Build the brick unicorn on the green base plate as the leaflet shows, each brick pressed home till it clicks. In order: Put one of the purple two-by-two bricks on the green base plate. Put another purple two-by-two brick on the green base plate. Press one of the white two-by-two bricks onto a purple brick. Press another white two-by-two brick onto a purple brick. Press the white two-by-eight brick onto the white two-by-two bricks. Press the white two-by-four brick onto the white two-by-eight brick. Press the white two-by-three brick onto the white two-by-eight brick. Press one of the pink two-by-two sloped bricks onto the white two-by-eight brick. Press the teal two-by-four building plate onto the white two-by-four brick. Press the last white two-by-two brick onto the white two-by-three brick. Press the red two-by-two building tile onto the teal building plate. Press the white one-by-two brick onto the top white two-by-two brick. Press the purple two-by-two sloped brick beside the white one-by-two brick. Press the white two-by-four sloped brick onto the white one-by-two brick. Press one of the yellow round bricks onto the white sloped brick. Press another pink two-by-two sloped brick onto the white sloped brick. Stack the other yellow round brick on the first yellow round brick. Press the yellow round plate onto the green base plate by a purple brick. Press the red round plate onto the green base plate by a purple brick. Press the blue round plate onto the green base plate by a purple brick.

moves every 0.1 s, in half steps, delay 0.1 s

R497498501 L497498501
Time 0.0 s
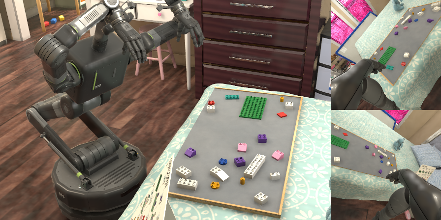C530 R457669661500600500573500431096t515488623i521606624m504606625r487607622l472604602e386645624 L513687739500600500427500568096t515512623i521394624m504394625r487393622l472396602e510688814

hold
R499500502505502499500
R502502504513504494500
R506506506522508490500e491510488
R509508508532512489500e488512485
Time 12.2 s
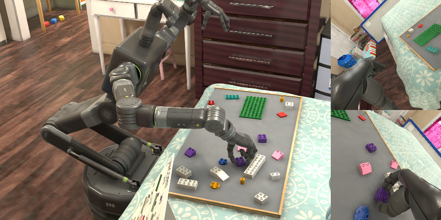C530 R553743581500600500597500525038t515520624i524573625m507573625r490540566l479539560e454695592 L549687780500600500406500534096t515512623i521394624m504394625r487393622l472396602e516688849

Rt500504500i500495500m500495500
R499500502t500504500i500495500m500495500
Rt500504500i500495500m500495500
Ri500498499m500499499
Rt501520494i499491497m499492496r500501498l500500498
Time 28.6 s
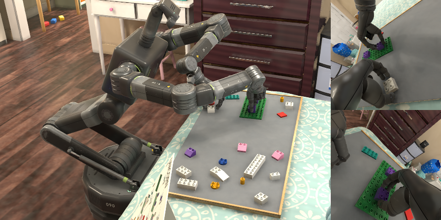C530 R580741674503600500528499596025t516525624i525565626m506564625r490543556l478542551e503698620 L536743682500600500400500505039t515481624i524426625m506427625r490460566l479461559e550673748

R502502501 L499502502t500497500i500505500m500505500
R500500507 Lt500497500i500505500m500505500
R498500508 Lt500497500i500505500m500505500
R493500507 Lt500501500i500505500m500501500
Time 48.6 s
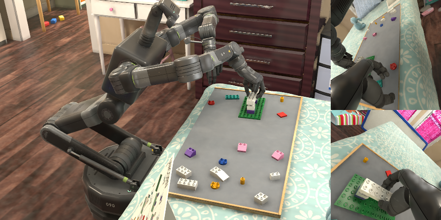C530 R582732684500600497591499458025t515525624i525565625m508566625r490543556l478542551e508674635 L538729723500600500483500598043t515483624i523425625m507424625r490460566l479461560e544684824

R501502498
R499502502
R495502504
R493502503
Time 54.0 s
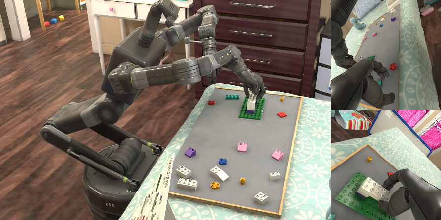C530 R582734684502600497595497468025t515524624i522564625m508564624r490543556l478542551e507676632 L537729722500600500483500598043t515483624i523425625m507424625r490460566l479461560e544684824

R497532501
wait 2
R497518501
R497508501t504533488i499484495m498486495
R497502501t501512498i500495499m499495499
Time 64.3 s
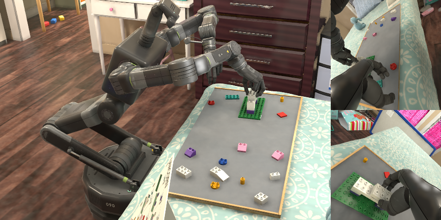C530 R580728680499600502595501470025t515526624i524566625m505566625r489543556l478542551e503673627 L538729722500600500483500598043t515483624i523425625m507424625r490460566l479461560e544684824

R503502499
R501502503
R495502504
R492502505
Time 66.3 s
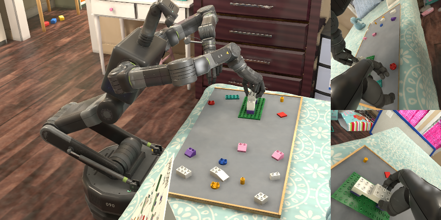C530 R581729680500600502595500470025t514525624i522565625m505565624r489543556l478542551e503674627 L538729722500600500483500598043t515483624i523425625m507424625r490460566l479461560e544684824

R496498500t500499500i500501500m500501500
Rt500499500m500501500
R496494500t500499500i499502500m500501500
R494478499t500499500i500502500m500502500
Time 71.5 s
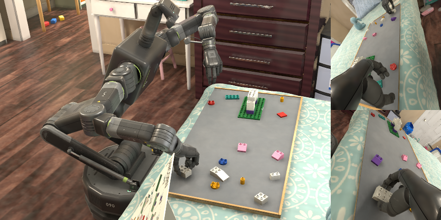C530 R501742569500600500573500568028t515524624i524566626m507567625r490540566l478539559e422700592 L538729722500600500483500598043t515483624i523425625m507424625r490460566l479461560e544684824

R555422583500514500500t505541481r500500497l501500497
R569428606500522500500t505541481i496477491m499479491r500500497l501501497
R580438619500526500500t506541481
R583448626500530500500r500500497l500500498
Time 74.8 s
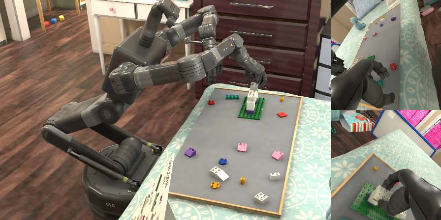C530 R585725694499600501595501468025t516526624i524566625m507566625r490543556l478542551e511676639 L538729722500600500483500598043t515483624i523425625m507424625r490460566l479461560e544684824

R498498499
hold
Rt504541481
R495502492504500498500
R493508489509500494500
R494510487510500495500
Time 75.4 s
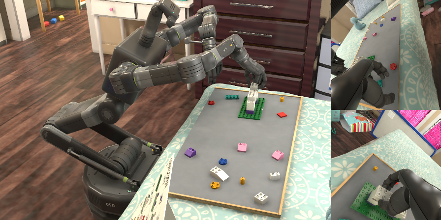C530 R585726694500600502595501468025t516526624i524566625m507566625r490543556l478542551e511676639 L538729722500600500483500598043t515483624i523425625m507424625r490460566l479461560e544684824

R494510494
R498504496
R499502497
R501500498
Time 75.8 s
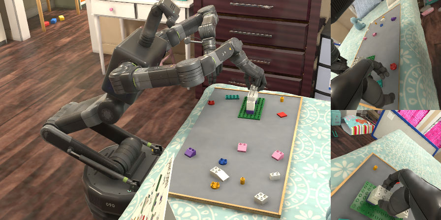C530 R585728693502600506595500469025t516526624i523566625m507566625r490543556l478542551e510678635 L538729722500600500483500598043t515483624i523425625m507424625r490460566l479461560e544684824

R501500503
R498500503
R493500503
R492500502
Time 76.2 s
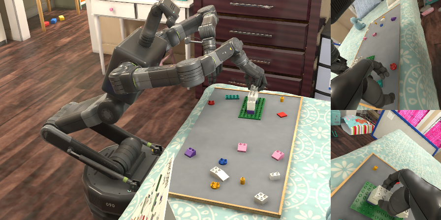C530 R585728693502600506595500468025t515526624i523566625m507566625r490543556l478542551e510679635 L538729722500600500483500598043t515483624i523425625m507424625r490460566l479461560e544684824

R492500498
R494500494
R498500492
R500502496
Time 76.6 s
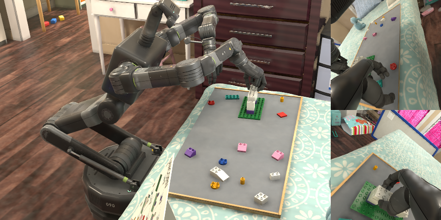C530 R584728693502600506595500469025t515526624i524566625m507566625r490543556l478542551e510679635 L538729722500600500483500598043t515483624i523425625m507424625r490460566l479461560e544684824

R500504500
R498510503
R499516502e504502505
R497522501
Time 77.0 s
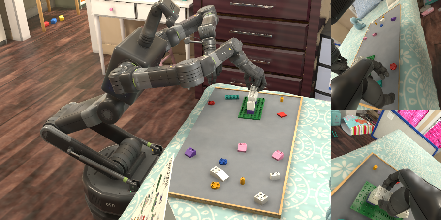C530 R584728693502600506595500468025t515526624i523565625m507566625r490543556l478542551e510679635 L537729722500600500483500598043t515483624i523425625m507424625r490460566l479461560e544684824

R497526501
R497524501i497478492
hold
hold
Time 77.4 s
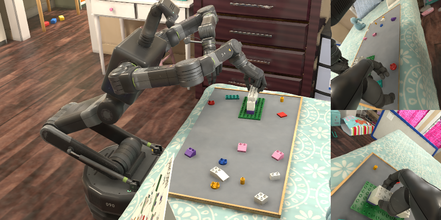C530 R585729693503600506595499468025t515525624i523565625m507566624r490543556l478542551e510679635 L537728722500600500483500598043t515483624i523425625m507424625r490460566l479461560e544684824

R497512501
R497504501t503533487i498483494m498486494
R497500501t501512497i500494498m499495498
R497498501t500499500i500501500m501500500
Ri500502500m501501500
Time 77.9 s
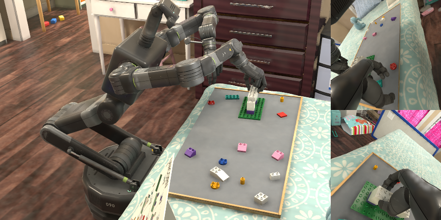C530 R585729693502600506595500468026t515524624i523565625m506566624r490543556l478542551e510679635 L538729722500600500483500598043t515483624i523425625m507424625r490460566l479461560e544684824

R496494502t500499500i500502500m501502500
R496476500t500499500i500502500m500502500
R494456491t500496500i500504500m500504500
R485446463t501492500i500510500m500510500r500499502l500499501
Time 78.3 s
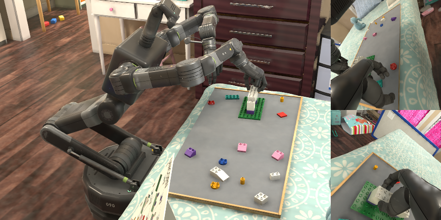C530 R585728693501600506595501469031t515522624i523568625m507568625r490543556l478542551e510678635 L538729722500600500483500598043t515483624i523425625m507424625r490460566l479461560e544684824

R476450429498500499500m499509500r500498506l501498505e464482452
R465466389497500501500t500496500r500498505l500499504e444492423
R458482362r500497504l501499506e425502405
R453494347499498502500t500501500m500500501r500498503e413512400
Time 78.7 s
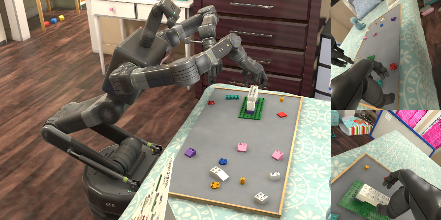C530 R581719682502600505595500469048t515515624i523578625m507578625r490541561l478540554e503674627 L538729722500600500483500598043t515483624i523425625m507424625r490460566l479461560e544684824

R451498346497498501500r500499503l501499504
R448502347496498502500l500500502
R450506348496498502500r500500502
R452514349496498502500r500501501e406534435
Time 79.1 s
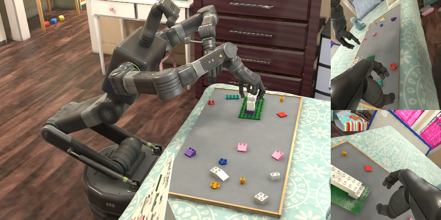C530 R573718652501600504595500470047t515516624i523578625m507578626r490539564l479539559e486678608 L538728722500600500483500598043t515483624i523425625m507424625r490460566l479461560e543684824

R452524349495498501500r500501501e409532446
R453538351r500501501e411534455
R455550360
R463562384497500501500
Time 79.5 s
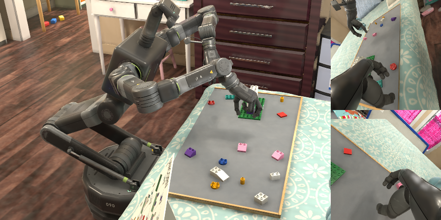C530 R564723624500600501596500471047t515516624i523578625m507578626r490540565l479539559e468684597 L538729722500600500483500598043t515483624i523425625m507424625r490460566l479461560e544684824

R472568412
R484560450
R492548479
R498526496
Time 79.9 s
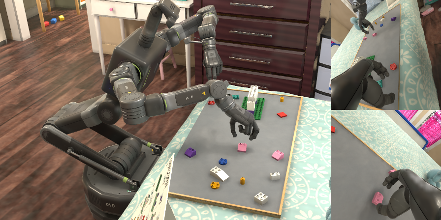C530 R558735605500600500596500471047t515516624i523578625m507578626r490540566l479539559e458691593 L538729722500600500483500598043t515483624i523425625m507424625r490460566l479461560e544684824

hold
hold
hold
hold
hold
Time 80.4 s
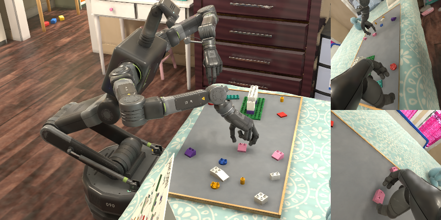C530 R558739605500600500596500471047t515516624i523578625m507578626r490540566l479539559e457693592 L538729722500600500483500598043t515483624i523425625m507424625r490460566l479461560e544684824

R500496504
hold
R500496504
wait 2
R499498502
R499506502
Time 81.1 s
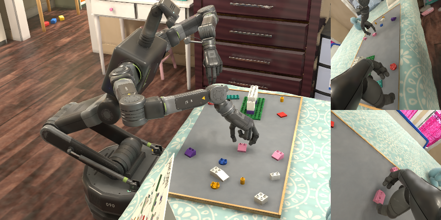C530 R558739605500600500596500471047t515516624i523578625m507578626r490540566l479539559e458693592 L538729722500600500483500598043t515483624i523425625m507424625r490460566l479461560e544684824

R498520499500498500500
R498530499t500505500i500495500m500494500
R498530499e504504500
R499522502t500505500m500494500
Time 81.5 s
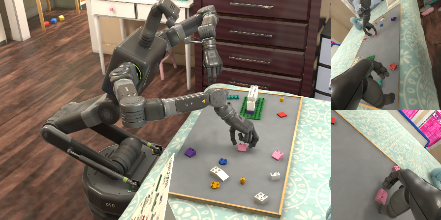C530 R558743605500600500596500472042t515518624i523575625m507575626r490540566l479539559e458694592 L538729722500600500483500598043t515483624i523425625m507424625r490460566l479461560e544684824

R499510502t500504500i500496500m500494500
R499502502t500504500i500496500m500494500
Rt500504500i500496500m500494500
Rt500504500i500496500m500494499
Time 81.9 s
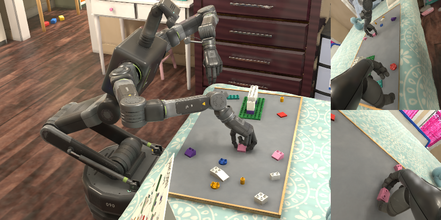C530 R558745605500600500596500472031t515523624i523570625m507568626r490540566l479539559e458694592 L538728722500600500483500598043t515483624i523425625m507424625r490460566l479461560e544684824

Rt500499500i500496500m500499499
Ri500496500
Rt500502499i500501500m500498499 Li500499500m500500501
Rt500508499i500500499m500496499r500500499l500500499 Lt500502501i500496501m499504499
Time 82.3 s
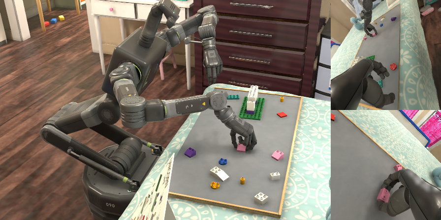C530 R558745605500600500596500472030t515521625i524566625m507567625r490540566l479539559e458694592 L538729722500600500483500598043t515483624i523425625m507424625r490460566l479461560e544684824

Rr500500497l500500498 Lt500511502i498486502m499518489
Rt500506499i500498500l500500497 Lt500521501i495479501m499527473
Rr500500497 Lt500525498i493478498m500527459
Rl501501498 Lt500518497i494484497m502514464
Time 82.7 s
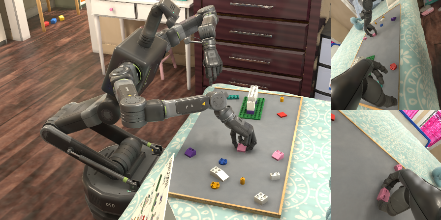C530 R558745605500600500596500472028t516524624i524568625m507566625r490540563l478539557e458694592 L538729722500600500483500598057t515499626i520406627m504448605r490460566l479461560e544684824

Rm499496499r499501498 Lm501505481
Lt500504499m500502493
Lm500500496
Rt500509498i500497499m500495498 Lt500498501i500502501
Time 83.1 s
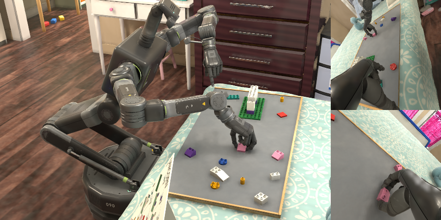C530 R558745605500600500596500472028t516523624i524567625m506566625r490541561l479540556e458694592 L538729722500600500483500598070t515512623i515396624m506457577r490460566l479461560e544684824

R500480504t501521495i499491498m500489496l500500499 L505500499500502500500t500492501i500507501
R503460511t503532489i498485495m499484493r500501498l500500498 L515504495t500488501i500512501
R512438542t503533488i498485495m499483493r500501497 L528508489500506500500t500487501i500512497
R522432579i498484495m499483493l500501498 L538512484500508500500i499511492
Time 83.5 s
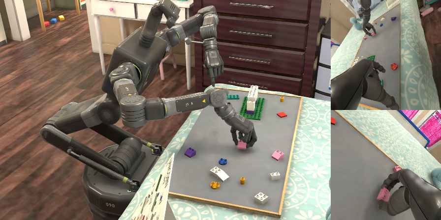C530 R559741606500600500596500472026t516525624i523566625m506565625r490541560l478541554e458693592 L539729721500600500484500599057t515504624i515407626m506456574r490460566l479461560e544684823

R533434619r500501497l500501498e569458526 L551516477498514499500i500511485
R540440637499498502500l500501498 L561522474498518499500t500499497i501511485
R543448648r500501498 L566528472498522499500t500495493i500503492
R544454651502498501500 L567532471500522500500t500490486i500503497
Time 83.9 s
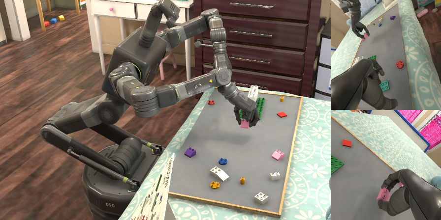C530 R565730628500600500596500472025t516525624i524566625m506566625r490542557l478542552e469687597 L550733717500600500493500600041t515496624i516423609m506456574r490460566l479461560e547687820

R542460650502498501500e599462565 L562534472500520500500t500489484i500501499e524520461
R541466647e596464573 L552534476498516499500t500492492i500501499
R537478631500498500500e584468573 L537534482499510497500t500495502i501508497m500500498r500499498l500500498
R529494609 L523534489t500500498i500501500m499500500r500499500l501500500
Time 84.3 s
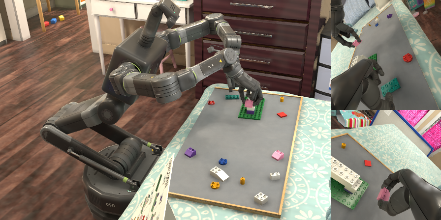C530 R573723656499600500596501473025t516525624i524566625m506566625r490543556l478542551e487679608 L561740712500600500506500600028t516483610i516424608m506456574r490460566l479461560e551691813

R519514568 L511526493t501500495i500499500m500500501l501500500
R509524536 L505518496m500500501r500500501l500500501
R501522510 Lt499501501i500502500
L497502501t500499500i500499500
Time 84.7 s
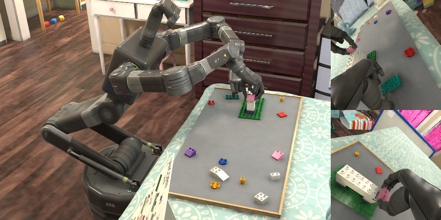C530 R577726668499600500596501474025t516525624i524566625m506566625r490543556l478542551e497678617 L564745711500600500506500600027t516483606i516424607m506456575r490459566l479461560e553694811

L497498501i500499500
Lt501499498
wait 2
L498498499
R497498498
hold
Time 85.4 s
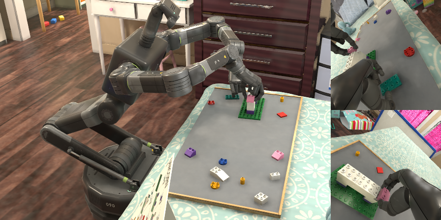C530 R577726668499600500596501474025t516525624i524566625m506566625r490543556l478542551e497679617 L564745711500600500506500600027t517482606i516424607m506456574r490460566l479461560e553695811

Rt502531489
hold
hold
R500502504501500498500
